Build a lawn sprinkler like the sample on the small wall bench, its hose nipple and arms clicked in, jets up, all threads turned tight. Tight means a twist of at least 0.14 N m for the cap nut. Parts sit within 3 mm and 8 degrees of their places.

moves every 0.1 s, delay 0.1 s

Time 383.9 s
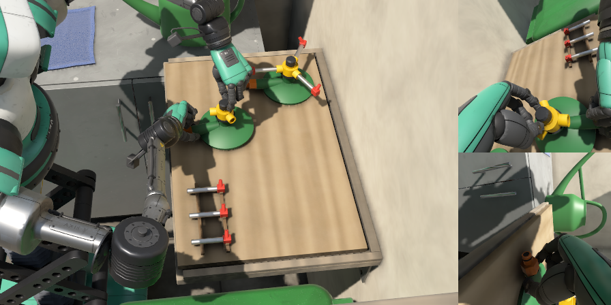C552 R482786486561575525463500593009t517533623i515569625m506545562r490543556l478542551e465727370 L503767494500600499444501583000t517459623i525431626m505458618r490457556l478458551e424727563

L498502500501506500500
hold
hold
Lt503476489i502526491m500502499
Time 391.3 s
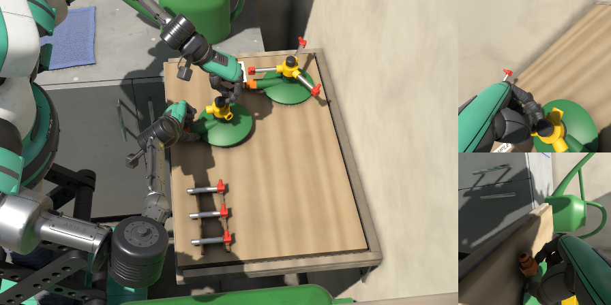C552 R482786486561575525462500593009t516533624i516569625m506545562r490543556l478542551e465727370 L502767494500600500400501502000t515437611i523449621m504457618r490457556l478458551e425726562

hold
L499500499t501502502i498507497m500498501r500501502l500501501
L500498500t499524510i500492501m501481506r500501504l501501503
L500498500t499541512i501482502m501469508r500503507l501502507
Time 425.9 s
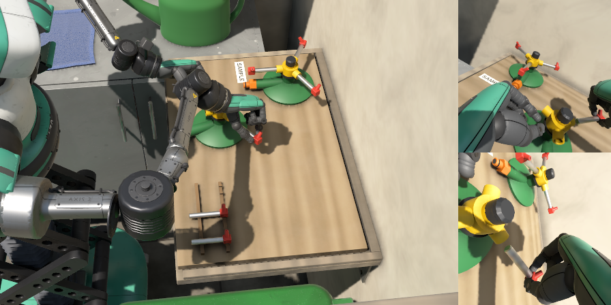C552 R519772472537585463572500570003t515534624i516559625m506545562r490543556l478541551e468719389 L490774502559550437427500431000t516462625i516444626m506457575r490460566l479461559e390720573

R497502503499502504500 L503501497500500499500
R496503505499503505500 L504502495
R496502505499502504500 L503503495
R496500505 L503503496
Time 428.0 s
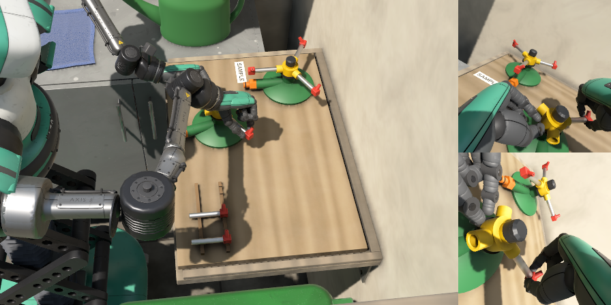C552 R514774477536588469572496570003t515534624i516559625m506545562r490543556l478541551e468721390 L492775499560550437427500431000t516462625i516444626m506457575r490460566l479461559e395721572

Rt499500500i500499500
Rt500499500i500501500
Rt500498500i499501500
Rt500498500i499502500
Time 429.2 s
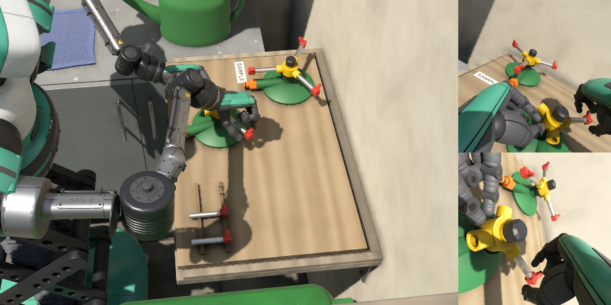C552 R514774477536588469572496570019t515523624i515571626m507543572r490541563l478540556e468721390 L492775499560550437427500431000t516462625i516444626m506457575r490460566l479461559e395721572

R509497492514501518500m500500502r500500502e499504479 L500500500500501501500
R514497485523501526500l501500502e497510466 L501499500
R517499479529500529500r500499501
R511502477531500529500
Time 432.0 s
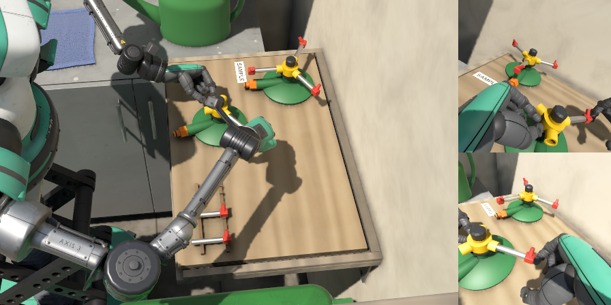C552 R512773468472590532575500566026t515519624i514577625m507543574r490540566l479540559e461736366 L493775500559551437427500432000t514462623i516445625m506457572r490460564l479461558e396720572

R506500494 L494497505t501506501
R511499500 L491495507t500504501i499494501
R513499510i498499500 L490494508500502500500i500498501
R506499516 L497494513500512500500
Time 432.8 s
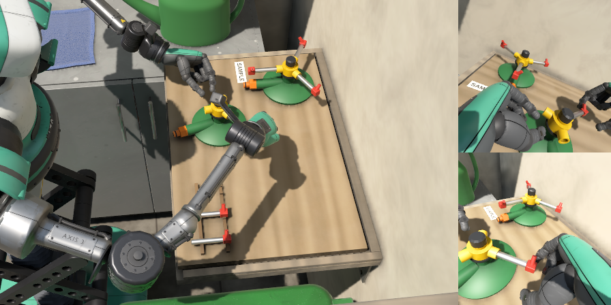C552 R513773472471590533573499568029t515517624i515578626m507543574r490540566l479540559e462736370 L490772507543550425413500450005t515467625i516439626m506456574r490460566l478461560e381719572

R457499476502501502500
R446500484502501502500
R439500497502501502500e484501473
R439500514501501503500e492502489
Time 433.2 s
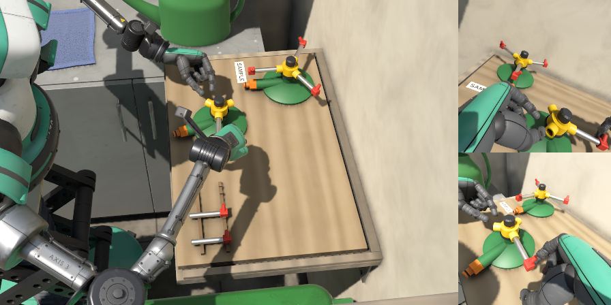C552 R493773464470588536574498567028t515517624i515577626m507543574r490540566l479540559e455738354 L490772506544550425413500450005t515467625i516439626m506456574r490460566l478461560e381719572

R445500527501500503500e501506507 L500500501
R457500537502500502500e509510521
R470500539502500502500e512511529
R482500533e511508527
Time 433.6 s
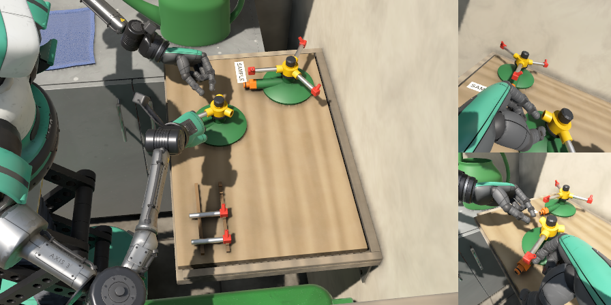C552 R471773476467586538575499566028t515517624i515577626m507543574r490540566l479540559e455740355 L489772507544550425414500450005t515467625i516439626m506456574r490460566l478461560e381718572

R491498523
R497488506
R501478490499499498500
R508479477493492493500
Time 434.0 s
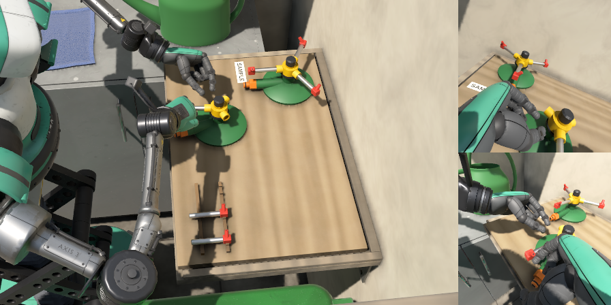C552 R468769483467586538575499566028t515517624i515577626m507543574r490540566l479540559e458742363 L490772507544550425414500450005t515467625i516439626m506456574r490460566l478461560e381719572

R515486468487483487500
R518495463485479483500
R519502461486478480500
R519505460488478479500
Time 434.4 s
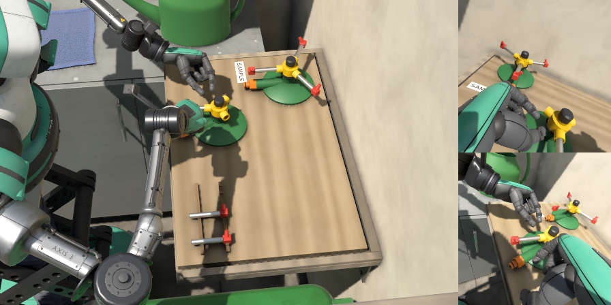C552 R475765468480597516557499582028t515517624i515577626m507543574r490540566l479540559e459732357 L490772507544550425414500450005t515467625i516439626m506456574r490460566l478461560e381718572

R518506459489479478500
R518507458490479477500e483489471
R518507458492478477500
R518507458494478477500
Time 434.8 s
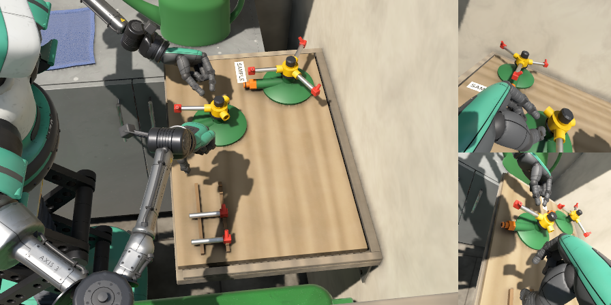C552 R484768449512599499527498596028t515517624i515577626m507543574r490540566l479540559e453727347 L490772507544550425413500450005t515467625i516439626m506456574r490460566l478461560e381718572

R517509458496479477500
R517511461499481478500
R515514467500484481500
R512517478500489487500
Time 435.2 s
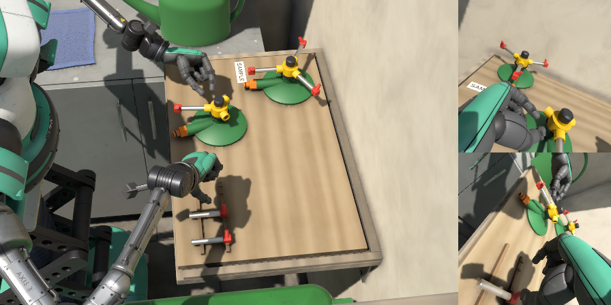C552 R493772433544590504498497600028t515517624i515577626m507543574r490540566l479540559e440727333 L490772506544550425413500450005t515467625i516439626m506456574r490460566l478461560e381718572

R508517488500494493500
R505511495
hold
hold
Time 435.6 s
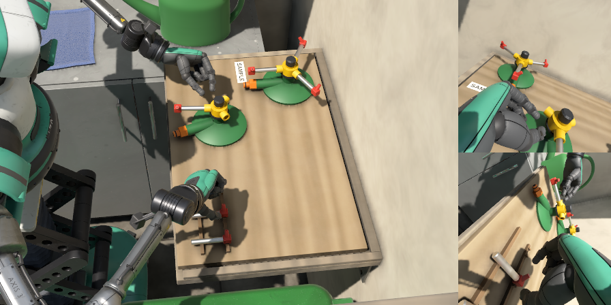C552 R496778428552585507489498599028t515517624i515577626m507543574r490540566l479540559e434728328 L490772507544550425414500450005t515467625i516439626m506456574r490460566l478461560e381718572

hold
R501504500499500500500t501503500i500496500
R503509500t501505500i500494500
R504512499499500500500t500505500i499494500
R504513499499500500500t500504500i500494500
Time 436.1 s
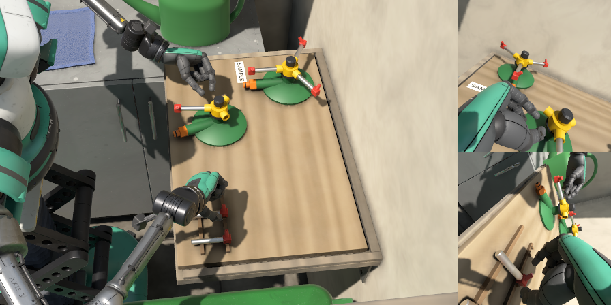C552 R497780428552585507489499599023t515520624i515572626m507543574r490540566l479540559e435729329 L490772507544550425414500450005t515467625i516439626m506456574r490460566l478461560e381718572

R503511499t500503500i500493499
R502508499t500504500i500493499
Rt500504500i500494500
Rt500504500
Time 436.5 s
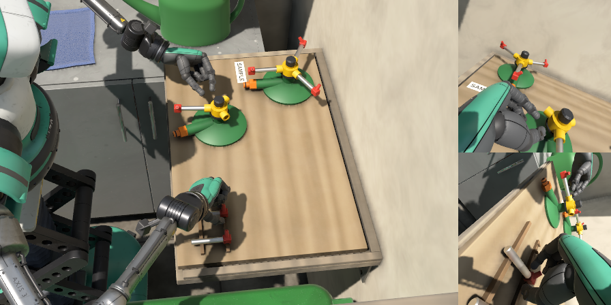C552 R499785427552585506489500599014t515525624i515565625m507543574r490540566l479540559e435730330 L490772507544550425414500450005t515467625i516439626m506456574r490460566l478461560e381718572

Rt500504500i501496500
Rt500504500i501494500
Rt500504500
Rt499504500i500495500
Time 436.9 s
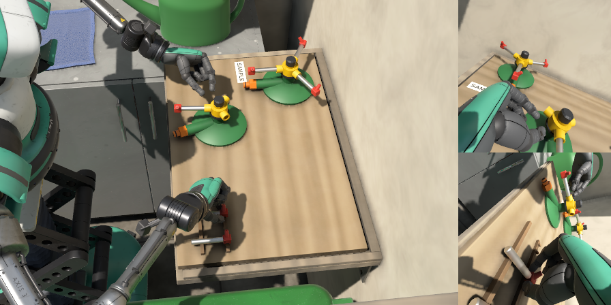C552 R498785427552585506489500599007t515529624i516560626m507543574r490540566l479540559e435730330 L490772507544550425414500450005t515467625i516439626m506456574r490460566l478461560e381718572

Rt500504500i500500499
Rt500504499i501494498
Rt501511496i502486495m500500498r500500498l500500498
Rt502518494i504479492m500500497r500500497
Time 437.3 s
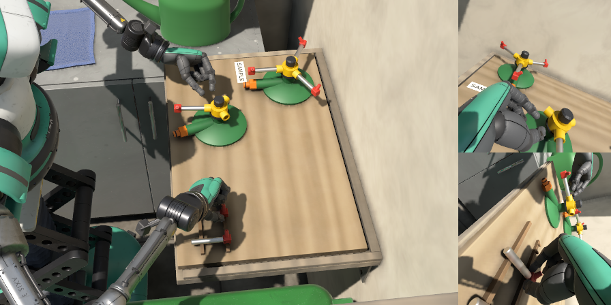C552 R498785427552585506489500599005t515531624i516559626m507543574r490540566l479540559e435730330 L490772507544550425414500450005t515467625i516439626m506456574r490460566l478461560e381718572

Rt502519493i504479491m500500497r500500497l501500497
Rm500500497r500500497
R500499500m500500497r500500497l501501498 L500500499t500496500i500504500
R500489501500501501500t502519494i493482492m500500497r500500497l500500498 L503503496t500494499i500506499
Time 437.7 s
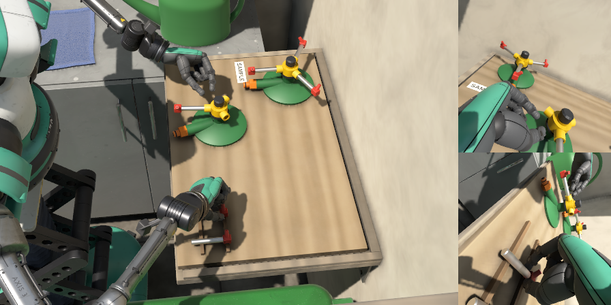C552 R499784428552585506490499599001t516532624i527554625m507543570r490540562l479540556e435730330 L490772507544550425414500450005t515467625i516439626m506456574r490460566l478461560e381718572

R501479505500504501500t502519493m500500497r500500497l500500498e506492502 L505505494t502482494i503518493m500500498r500500498l501500498
R505476517499513500500t503520493i492481491m500500497l500500498 L504503495t500497499i501504499m500500499r500500501l501500500
R510479528498523500500t501516495i492488495m500500497r500501497l500501498 Lt501488495i502512495m500500498r500500499l500500499
R515485536499529499500t502510497i496491496m500500497l500501498 Lt500495498i500505498m500500497r500500497l500500497
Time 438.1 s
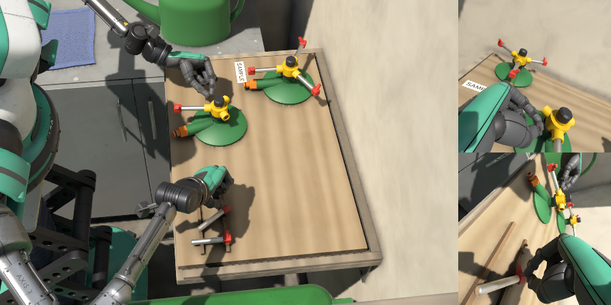C552 R500778430551586501499500600000t515541621i523546622m507543567r490540559l479540554e439729332 L491773505544550425413500450000t516459623i517448624m506456573r490460565l479461559e384719572

R517489537500530499500t503495503i498507503m500500509r500500508l500499507 Lt499503502i499496502m500500501r500500501l500500501
R511494525500519499500t504499502i499503502 L500501500500500501500t500503501i500497501r500500501l500500501
R503498509500507499500t504501502 L500500500t500503501i499496501r500500502l500500502
Rt502503501 Li500499500m500500501l500500501
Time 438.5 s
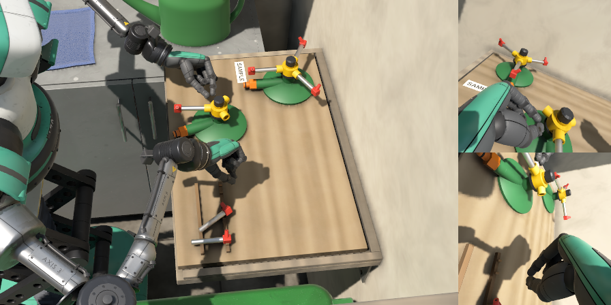C552 R506774443548586481536501593000t514538624i517552625m507543574r490540565l479539559e452733347 L491774505543550425414499450000t515461624i516445625m506457574r490460565l479461559e384719572

Rt501504500
R500500500t501505499i501495499m500500499r500500499
Rt502511496i502489496m500500497r500500497l500500497
R499500499499498500500t501507497i501492497r500500498l501500498
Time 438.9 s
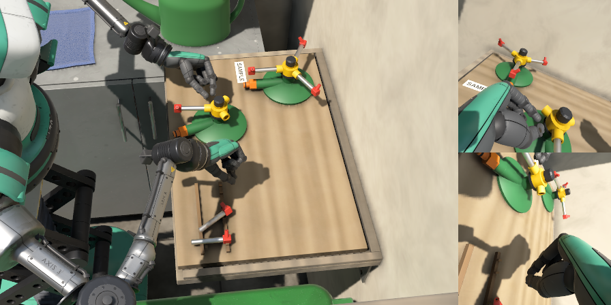C552 R506774443548585481536500593000t514540625i516552626m507543574r490540566l478539560e453733348 L491773505543550425414500450000t515462624i516444625m506457574r490460566l479461560e384719572

R496500494498492501500t501500499i500500499m500500499
R493500489496484502500t501491500i499511500m500500501r500500501l500500501
R491500484494477503500t500486500i498516500m500500502r500500502l500500502
R489500482493472503500i498515500
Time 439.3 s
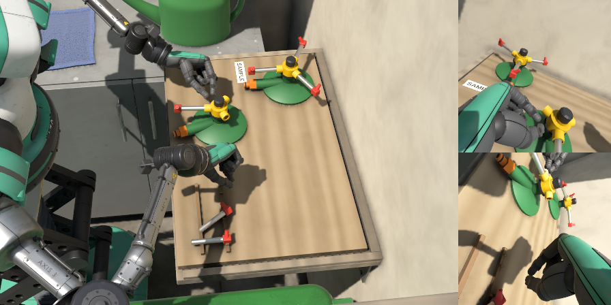C552 R504774440550585485520505598000t515536624i516556625m507543573r490540565l479539558e451731344 L491773505543550425414500450000t515462624i516444625m506457574r490460566l479461560e384719572

R489501481492470503500
R489501480491469502500i500503500
R489502480491469501500t501499500
R489503480491470500500
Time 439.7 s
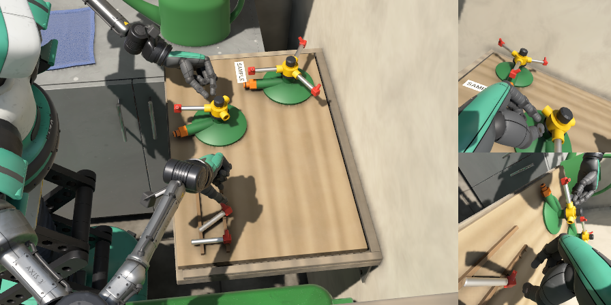C552 R499774432552585497476518595014t515526624i515568625m507543574r490540566l479539560e446727337 L491773505543550425414500450000t515462624i516444625m506457574r490460566l479461560e384719572

R490505482492472499500
R493507485494477498500
R497511490496485499500
R500512494497492500500
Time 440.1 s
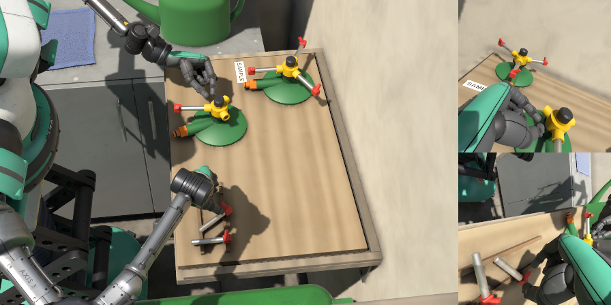C552 R496777425553584508444528578015t515526624i515568625m507543574r490540566l479539560e442726334 L491773505543550425414500450000t515462624i516444625m506457574r490460566l479461560e384719572

R501508498
hold
hold
R501504500
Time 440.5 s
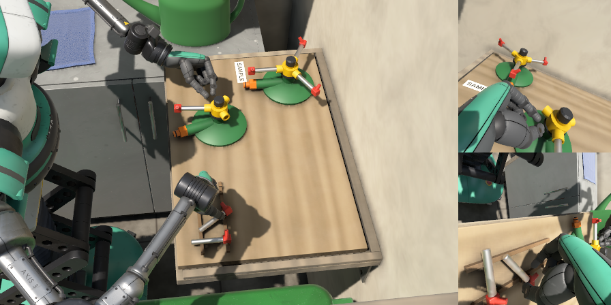C552 R496780425553584509440530575015t515526624i515568625m507543574r490540566l479539560e442727334 L491773505543550425414500450000t515462624i516444625m506457574r490460566l479461560e384719572

R502509500499500500500
R503511500
R503510500e502500502
R502508500
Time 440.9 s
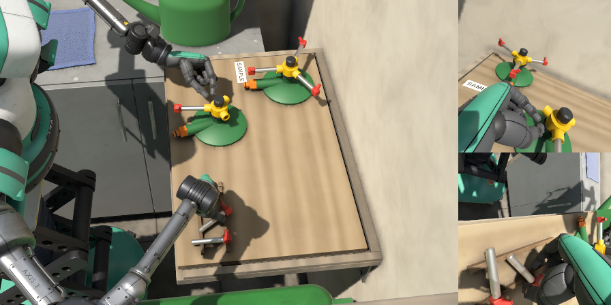C552 R497784425553585508440530574015t515526624i515568625m507543574r490540566l479539560e443728335 L491773505543550425414500450000t515462624i516444625m506457574r490460566l479461560e384719572

R501505500
hold
hold
hold
R501500500500500499500t500504500i500496500
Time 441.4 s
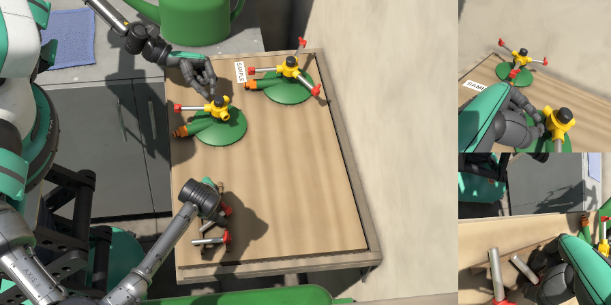C552 R497786425553585508440530574015t515526624i515568625m507543574r490540566l479539560e443728336 L491773505543550425414500450000t515462624i516444625m506457574r490460566l479461560e384719572

hold
R501500500500499500500i500496500
Rt500503500i500496500
R500499500500500500500t500503500i500496500
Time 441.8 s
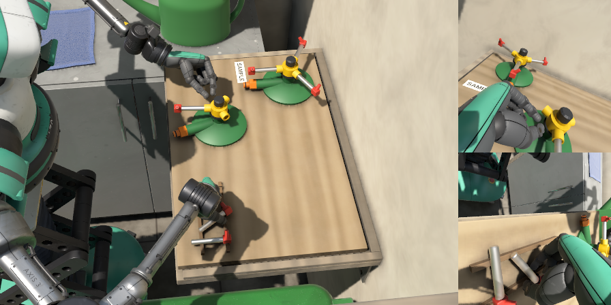C552 R498786425553584509440531574009t515530624i515564625m507543574r490540566l479539560e444728336 L491773505543550425414500450000t515462624i516444625m506457574r490460566l479461560e384719572

Ri500496500
Rt499503500i500496500
Rt499503500i500496500
Rt500503500i501496500
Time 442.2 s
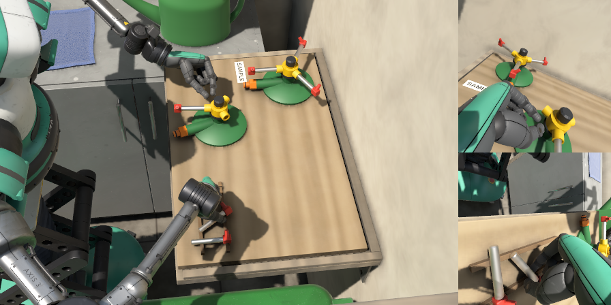C552 R498786425553584508440531574003t515533624i516559625m507543574r490540566l479539560e444728336 L491773505543550425414500450000t515462624i516444625m506457574r490460566l479461560e384719572

Rt500499500i500499500
R500498500t501505499i501494498m500500499r500500499l500500499
R501489502500502500500t501511496i502489495m500500497r500500497l500500497
R502480505501505501500t502516495i503486494
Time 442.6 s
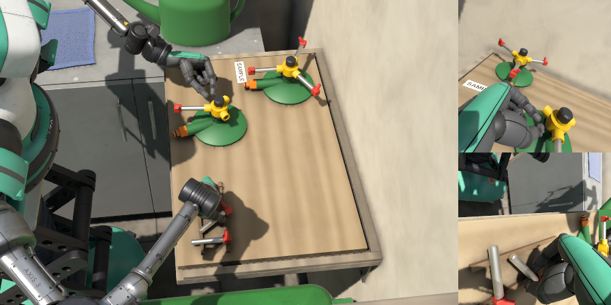C552 R498785425553584508440531574001t515534624i516557625m507543573r490540566l479539559e444728336 L491773505543550425414500450000t515462624i516444625m506457574r490460566l479461560e384719572

R504479512504513503500i502487495m500500497r500500497l501500497
R506484519507522505500m500500497r500500497l501501498
R508488523509527505500m500500497r500500497l501501498
R509491525510529504500m500500497r500500497l500500498
